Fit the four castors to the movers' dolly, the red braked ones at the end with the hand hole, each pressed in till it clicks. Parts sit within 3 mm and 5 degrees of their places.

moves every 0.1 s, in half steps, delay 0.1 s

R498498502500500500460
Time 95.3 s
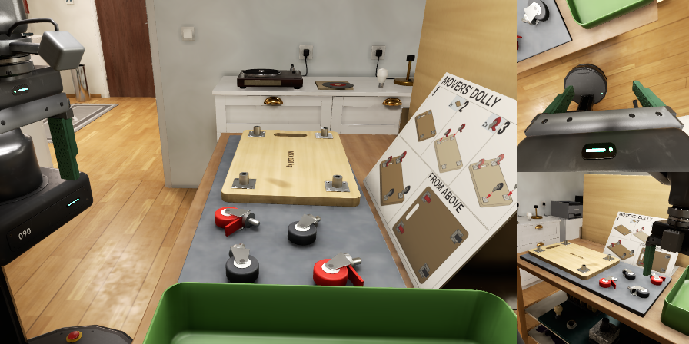C523 R440549340500600500473500404110e395440403

R504500510500500500460
R509502521500498500460
R518510540494484503500
R528518561489466508460
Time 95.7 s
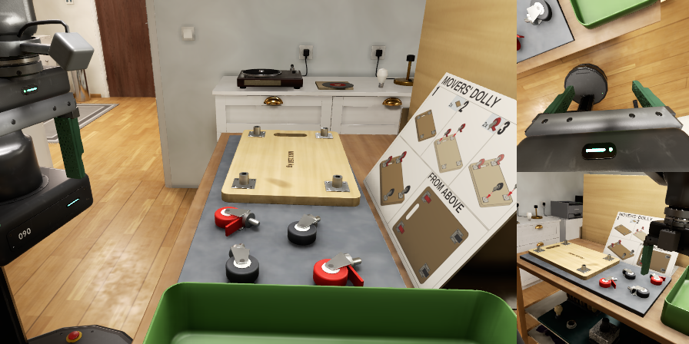C523 R442549342500600500475500403098e395440404

R534524574483446511481
R538526577480430513500
R538528577476422516500
R540532579476418518500
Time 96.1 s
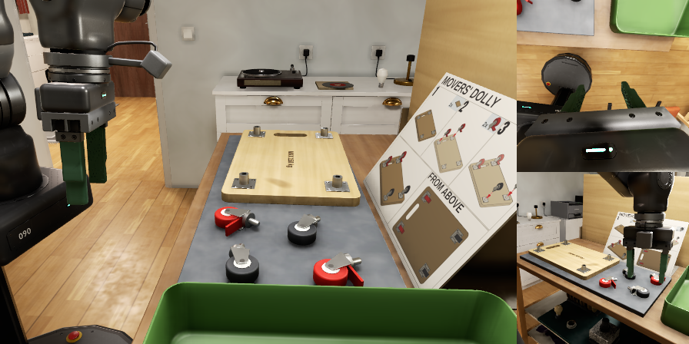C523 R450555358494599485518486403068e398439411

R542532578476418518500
R542532574476420516500
R542532574478422516500
R542532574478424516500
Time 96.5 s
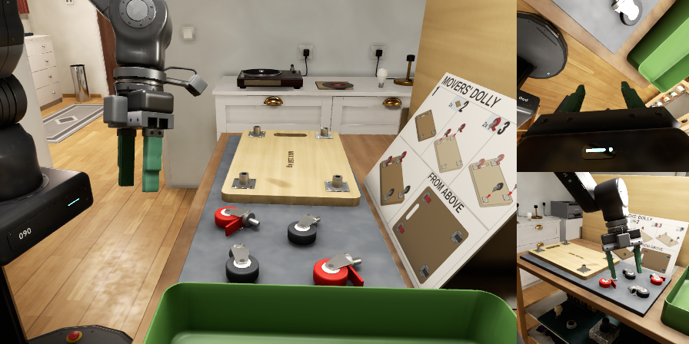C523 R459562374497593464572477435068e403440420

R542534573478422516500
R542534573478422516500
R544536574478422516500
R546536576478422516500
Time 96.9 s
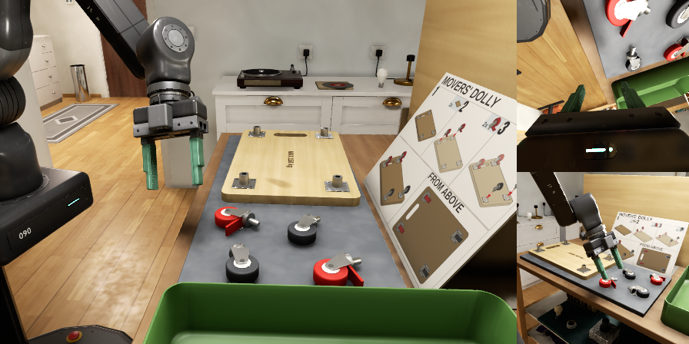C523 R468569390511586450598482490068e411443427

R544538574480424515500
R541538571480428513500
R538536563483440511500
R533536554489458508500
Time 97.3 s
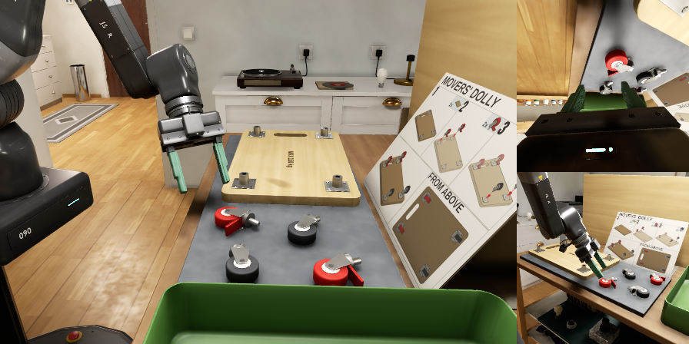C523 R477578407530580448589496545068e421448434

R524530537495478505500
R515524516500492500500
R506514501
hold
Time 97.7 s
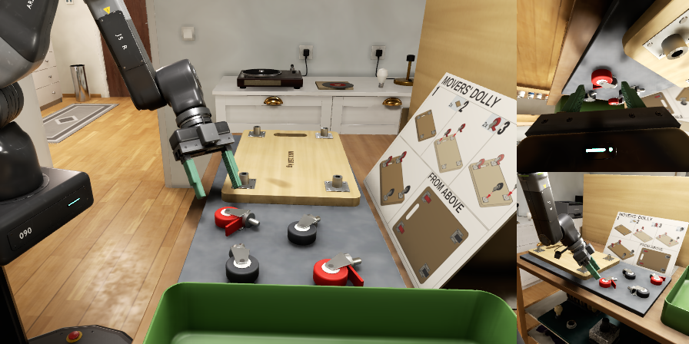C523 R482584414536579450582500558068e429453438

R500500498500500500500
hold
hold
R501508492
R507522481500498500500
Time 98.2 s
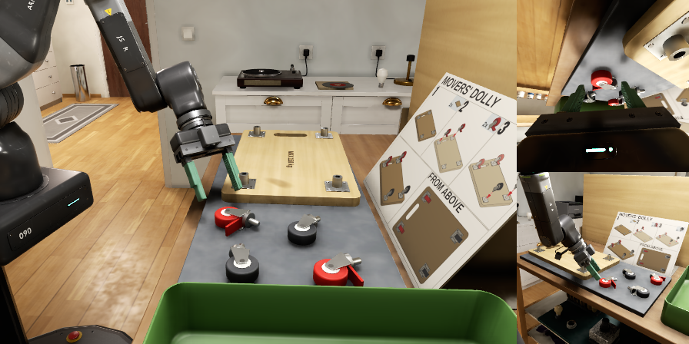C523 R482584413535579450582500558068e431454437

R512536474
R516540471
R514534476
R508522485
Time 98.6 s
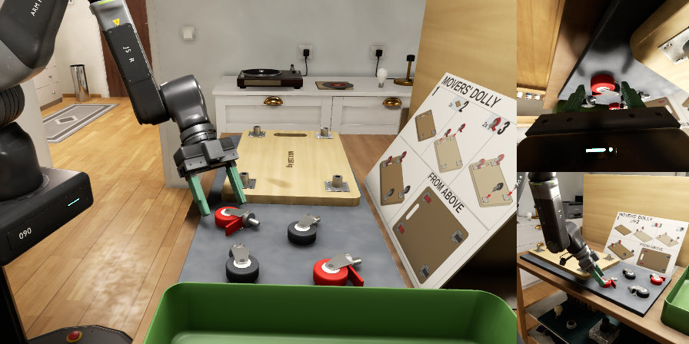C523 R485591408536579450581501559068e438459433

R503510491
hold
hold
R498498500500500498468
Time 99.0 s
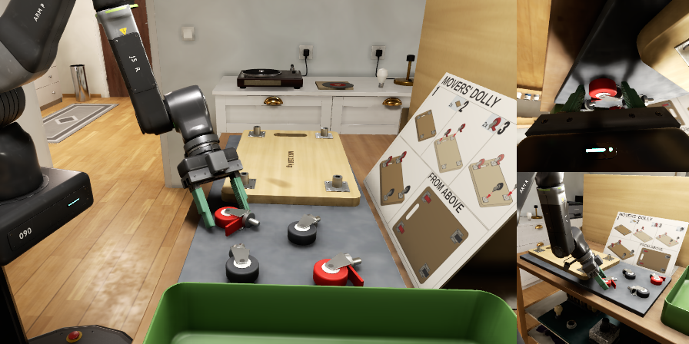C523 R487594406536579450581500559068e441461430

hold
R498500500500500500500
hold
hold
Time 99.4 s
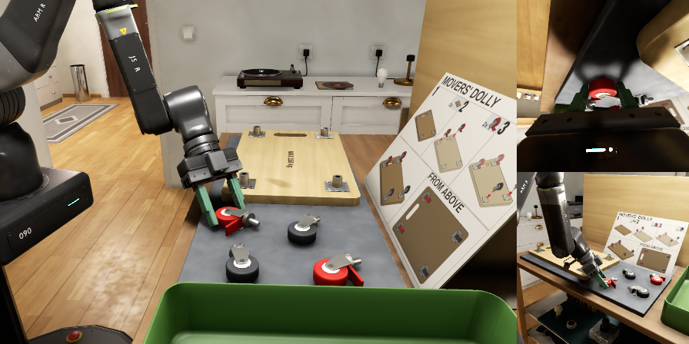C523 R487594406536579450581500559049e441461430

hold
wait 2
R498486502
R499472508
R501456534
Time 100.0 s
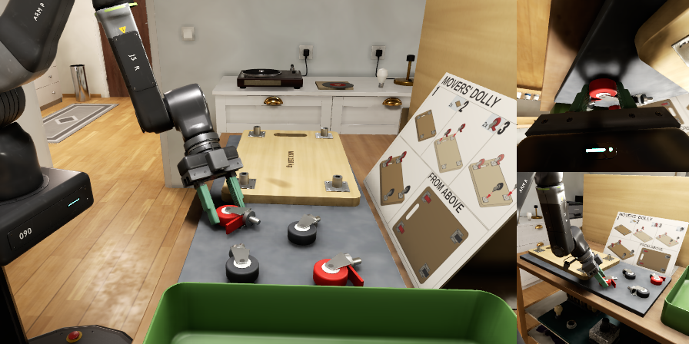C523 R487593407536579450581500559049e440461431

R505450560500502500500
R508452576500506500500
R508462580502510502500
R508466578505516505500
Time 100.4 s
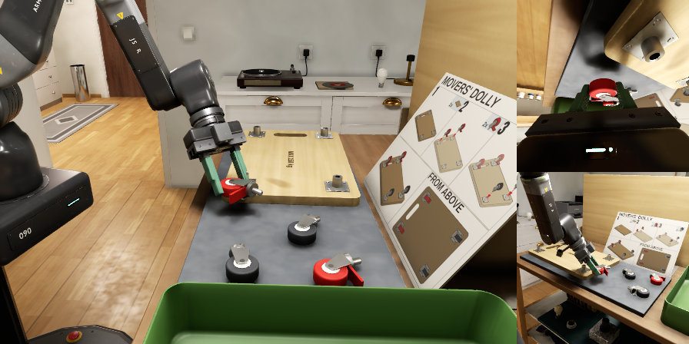C523 R488583420534579450583500556049e432455441

R504470578507522509500
R503470585512526514500
R502468593517528518500
R502468603524530525500
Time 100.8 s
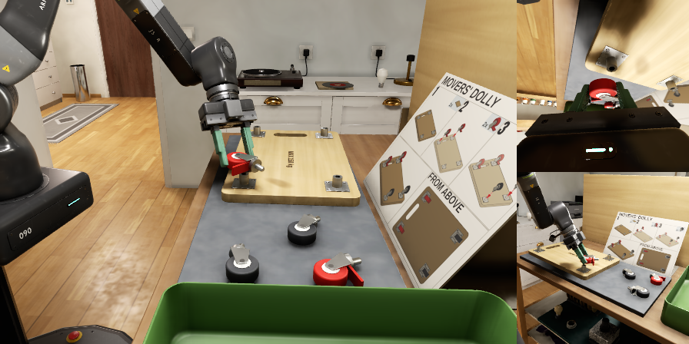C523 R490577438520585451591503542049e426454453

R501466613531530530500
R503466621540526536500
R503466625547524539500
R505470625552520538500
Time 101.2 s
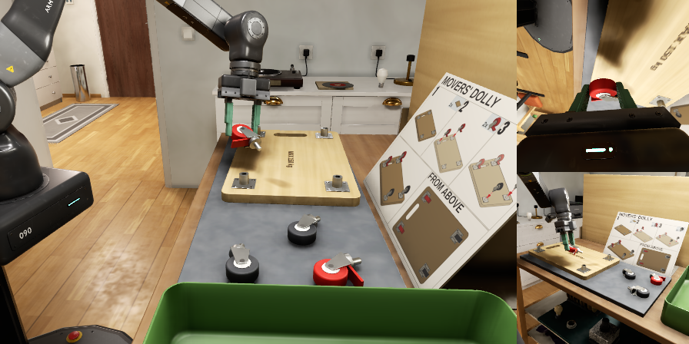C523 R490570463490596472595517526049e426456458

R505472623556514538500
R506476616558508538500
R507480612560502535500
R507486608561498531500
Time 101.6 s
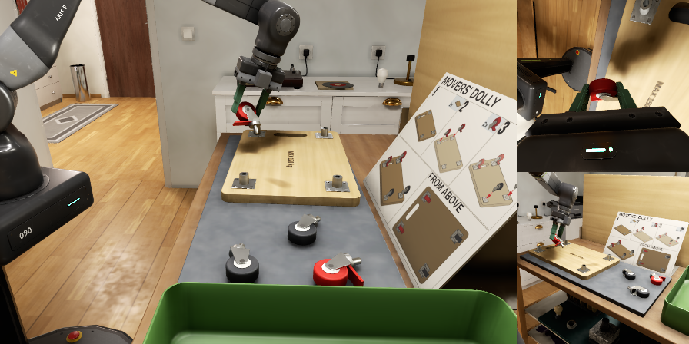C523 R491564490462592513590533529049e434462460

R506492604563496527500
R508498602560494523500
R509504598554494520500
R507512586537496515500
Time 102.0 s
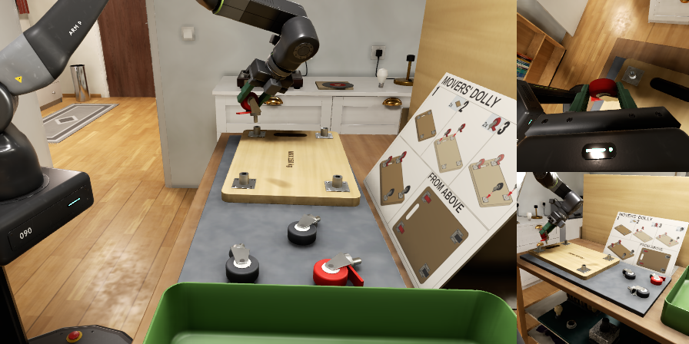C523 R493563514445569547581532549049e445474462

R506518568520498509500
R504520540509500503500
R502520514
R502512500
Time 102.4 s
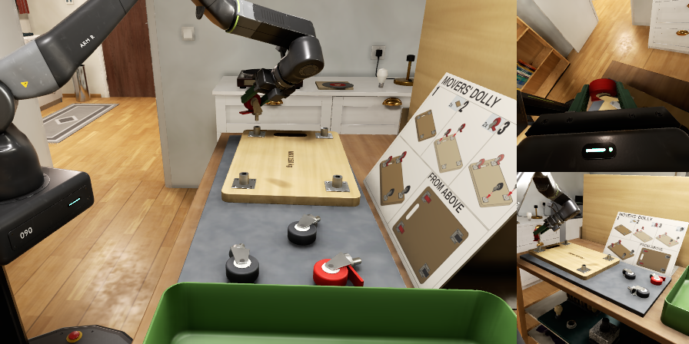C523 R494567527440559554578529555049e451485468

hold
hold
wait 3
R495496497
hold
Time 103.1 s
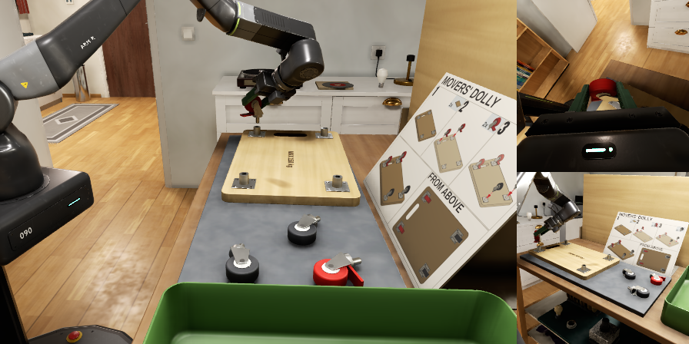C523 R494568527441559554579529554049e452486468

hold
hold
R496506499502500500500
R496516499
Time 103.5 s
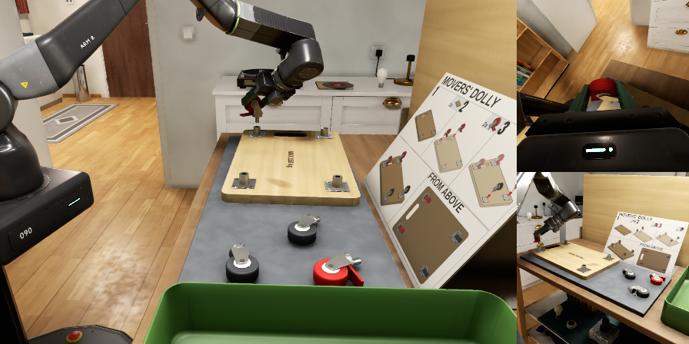C523 R494568527441559555579529554049e452485468

R496518499
R498514500
R498518500
R498526498
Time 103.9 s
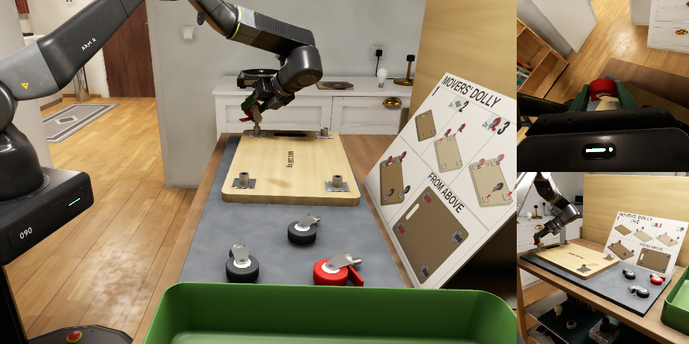C523 R494572527441559555579529554049e453487468

R498528498
R498522498
R498518498
R498522498
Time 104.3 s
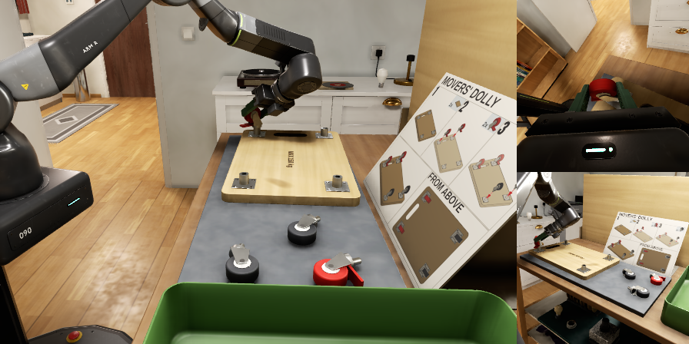C523 R494576527441558555579528555049e454490469

R498522498
R498520498
R496508499
R496494499
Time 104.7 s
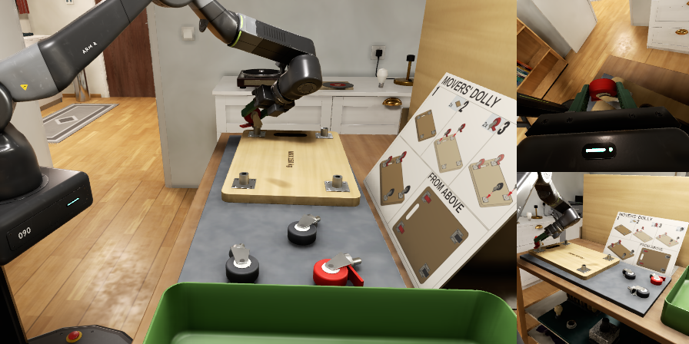C523 R494576527440558556579528555049e455491469

R496492499
hold
hold
R498496498
R498500498500500500519
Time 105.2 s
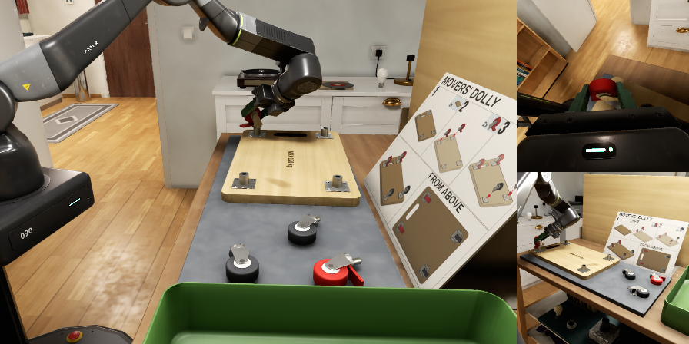C523 R494576527440559555579529555049e454489469

hold
hold
hold
hold
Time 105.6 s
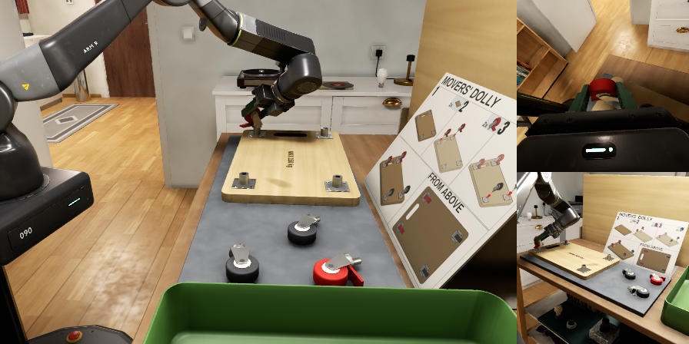C523 R494576527440559555579529555066e454490469

R498500498
hold
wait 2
R505490491
R511480478498504500500
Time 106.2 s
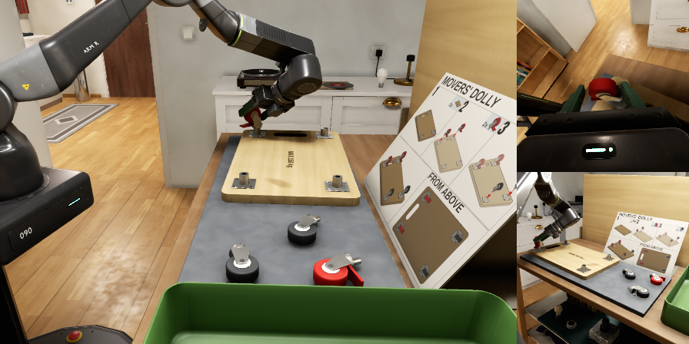C523 R494577527440559555579529555068e454490469

R519476451491516505500
R523478426479530511500
R523486411469548521500
R518492408460562526500
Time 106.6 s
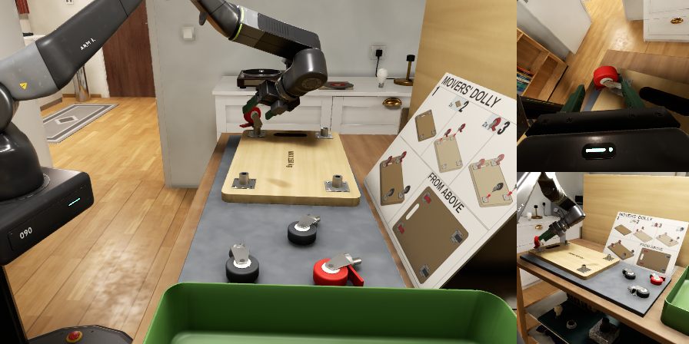C523 R498573517444561557583536542068e454485463

R516498408456568531500
R514500409458570531500
R514504409462572532500
R514500409464574532500
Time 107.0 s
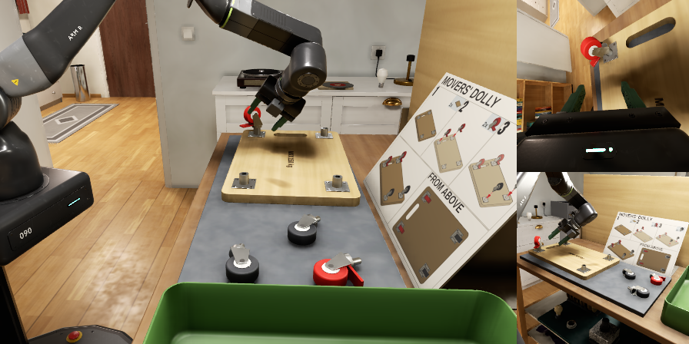C523 R502572498460568561579559486068e451476451

R514502409467576533500
R512502409471578533500
R512504409473580533500
R514502409477580532500
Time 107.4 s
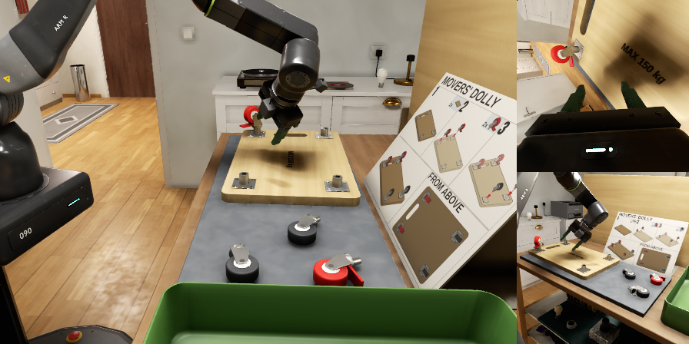C523 R506573478477575562539565435068e447468441

R515504411479578532500
R513504411483578531500
R513504411485580531500
R512504407486580528500
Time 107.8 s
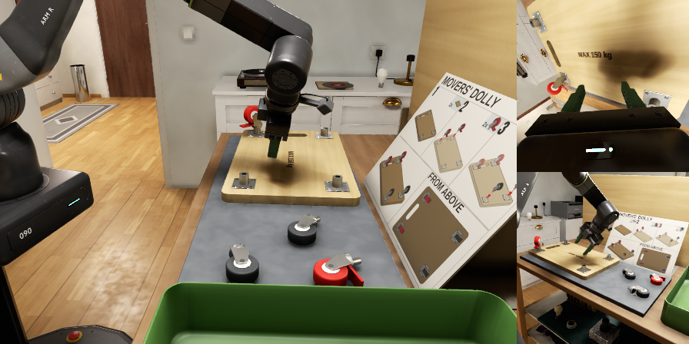C523 R509574459494582558479555419068e443463432

R512504409490580526500
R512504409492582526500
R512504409496582525500
R512504409497582523500
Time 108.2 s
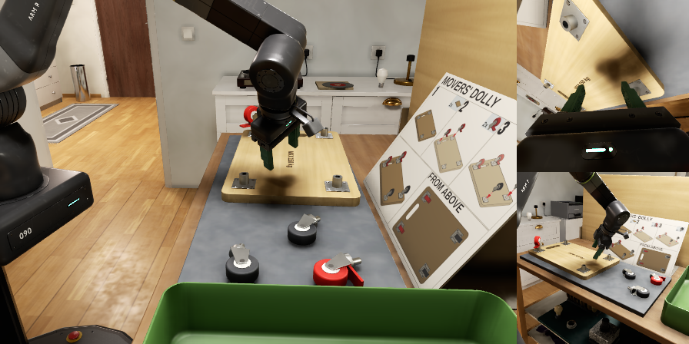C523 R512576439510586550426540445068e440460425

R512506407499584522500
R512506407501586520500
R514506407503586518500
R512504405504586516500
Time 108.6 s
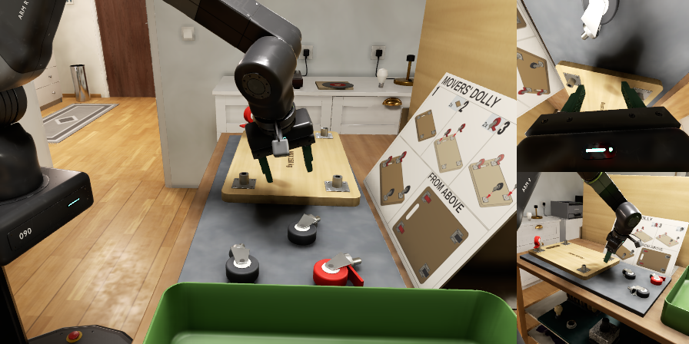C523 R515577419523589539403524501068e438460418

R511506403506588515500
R511506401510590513500
R513506401511590508500
R513508399511588506500
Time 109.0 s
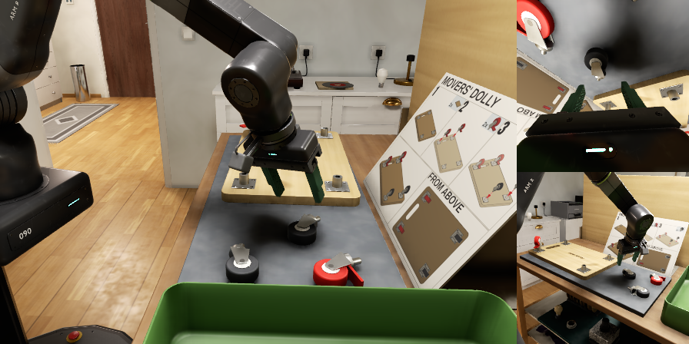C523 R518579398534591525422512562068e438460412

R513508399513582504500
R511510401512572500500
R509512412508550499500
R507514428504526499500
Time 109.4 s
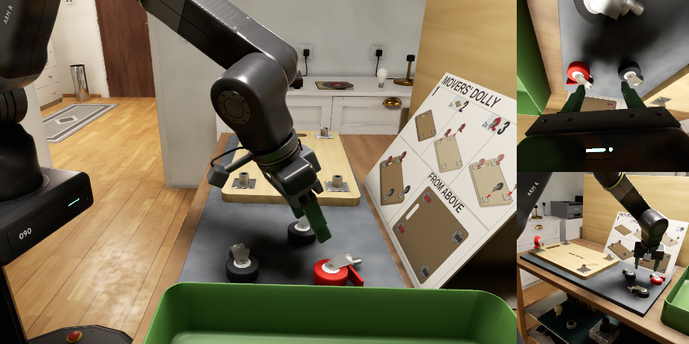C523 R522581376542590511471502596068e439463404

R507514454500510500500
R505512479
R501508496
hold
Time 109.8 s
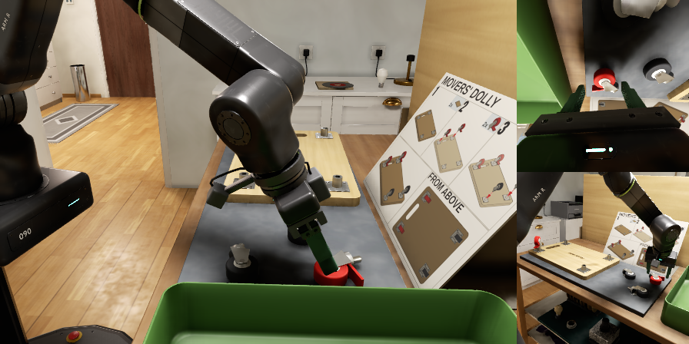C523 R523584365543590508483500599068e442467399

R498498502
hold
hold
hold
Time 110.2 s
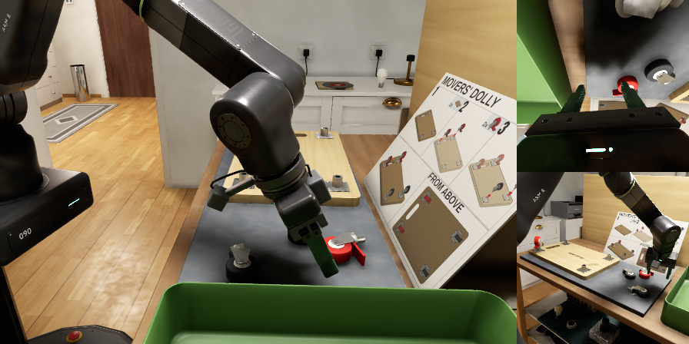C523 R523584365543590507483500599068e442467399

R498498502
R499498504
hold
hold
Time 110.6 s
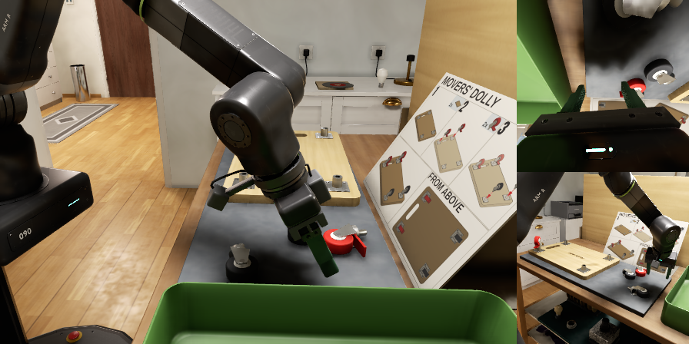C523 R523584365543590507483500599068e442467399

hold
R502490510
R506480525
R513478557500496500500
R519484582500494500500
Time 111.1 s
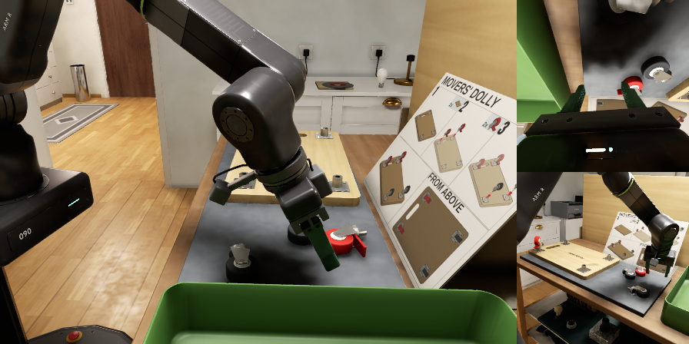C523 R524582368543590507483500599068e441466401

R521496586500494500500
R517508572500494500500
R511518543
R507518519502498500500
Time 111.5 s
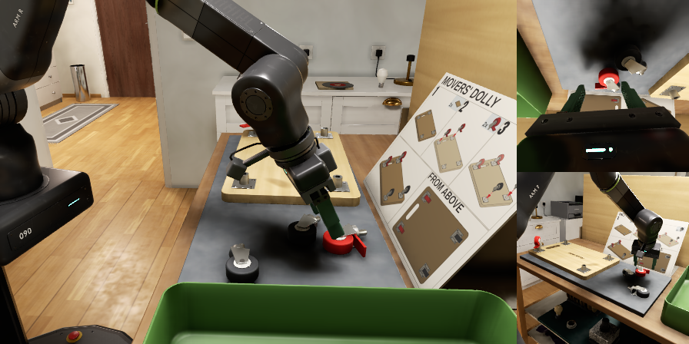C523 R528581384542590509478500598068e443465409

R503510504
R498504500
hold
hold
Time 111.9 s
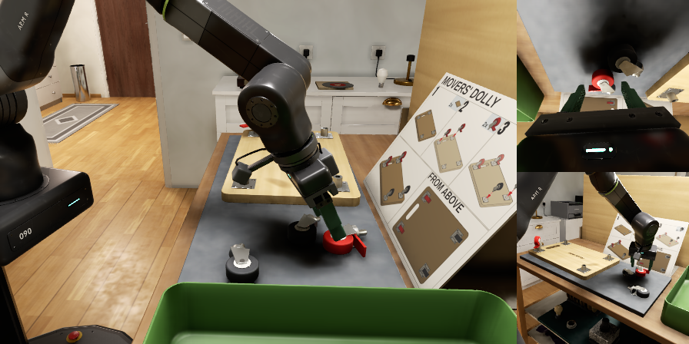C523 R530584387542590510478500597068e444466410

R507514503
R515530504
R519540505
R517540505
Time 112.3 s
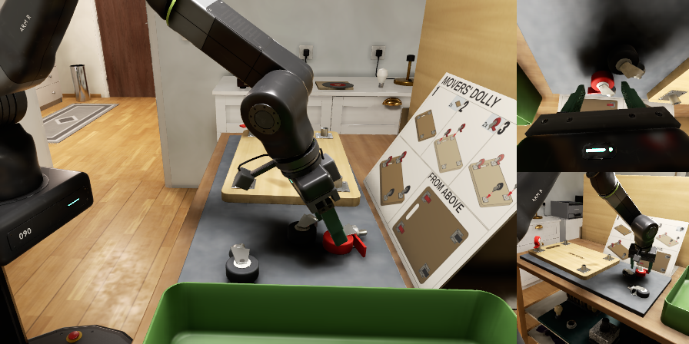C523 R531588387542590510478499597068e447469410

R511530504
R507516503
R502506502
hold
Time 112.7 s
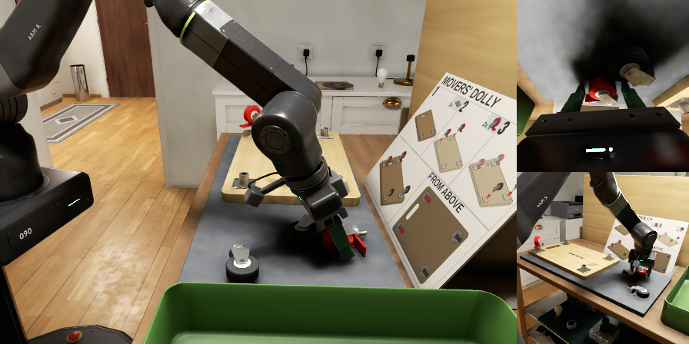C523 R534594388542590510478499597068e451474410

hold
R498498498500500498468
hold
hold
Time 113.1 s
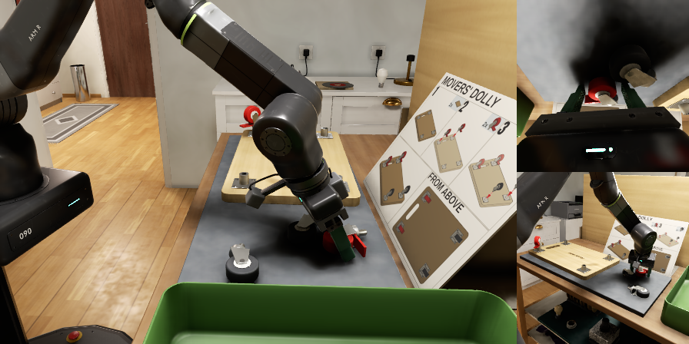C523 R534595388543590510478500597068e451474410

hold
hold
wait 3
R499486504
R500470512498498500500
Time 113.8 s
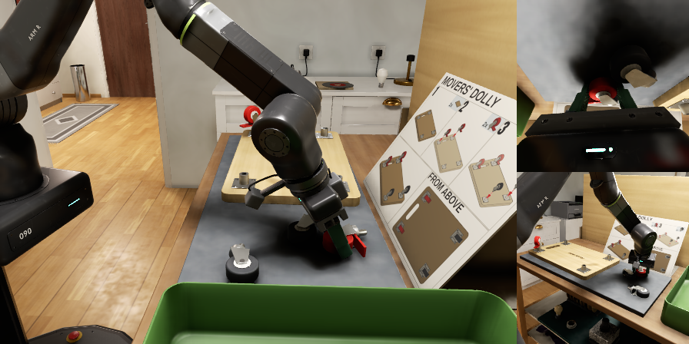C523 R534595388543590510478500597049e451474410

R502456538496496501500
R504448568490492502500
R508448590477478506500
R508454602465466507500
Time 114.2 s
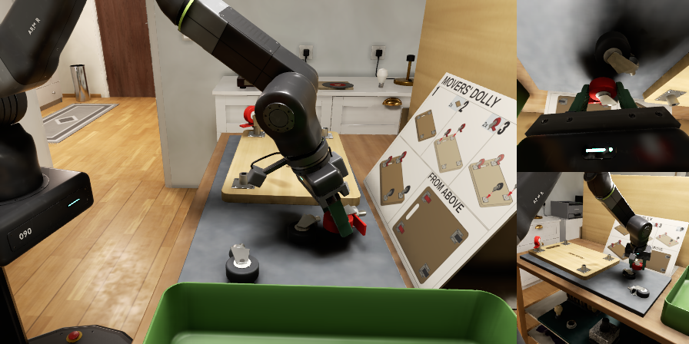C523 R535587396542590508474503597049e448469416

R509458608457460509500
R509460610453456509500
R509464610451454510500
R511466610451452508500
